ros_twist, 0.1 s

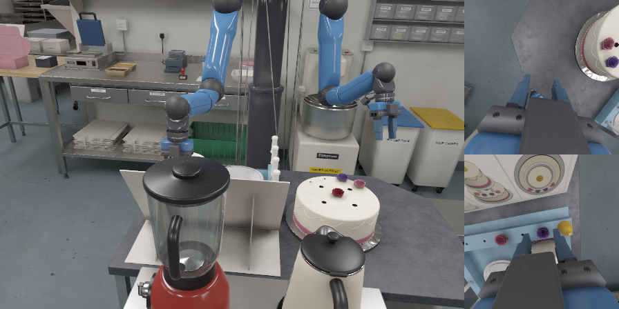R 596 -396 120, 17 -3 -98, -16 -99 0, 46. L 477 341 211, 35 8 -93, 22 -98 0, 46. Base. Camera 1598 -309 696, -89 8 -44, 7 100 3

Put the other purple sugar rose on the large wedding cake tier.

right_twist: {linear: {x: 0.000, y: 0.000, z: 0.000}, angular: {x: 0.00, y: 0.00, z: 0.00}}
right_gripper: {position: 0.046}
left_twist: {linear: {x: 0.000, y: 0.000, z: 0.000}, angular: {x: 0.00, y: 0.00, z: 0.00}}
left_gripper: {position: 0.046}
cmd_vel: {linear: {x: 0.000, y: 0.000}, angular: {z: 0.00}}
